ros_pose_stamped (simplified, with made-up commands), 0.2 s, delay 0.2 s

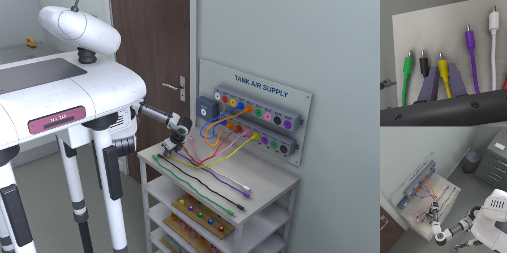R 604 204 19, -4 51 -86, 100 8 0, 19. Base. Camera -256 -932 924, 59 66 -47, 75 -66 0
pose: {position: {x: 0.6044, y: 0.2038, z: 0.0188}, orientation: {x: -0.653, y: -0.709, z: -0.182, w: 0.195}}
gripper: {position: 0.0190}
base: {forward: 0.0000, left: 0.0000, turn_left: 0.000}

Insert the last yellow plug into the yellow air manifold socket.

pose: {position: {x: 0.6042, y: 0.2038, z: 0.0166}, orientation: {x: -0.654, y: -0.708, z: -0.182, w: 0.194}}
gripper: {position: 0.0000}
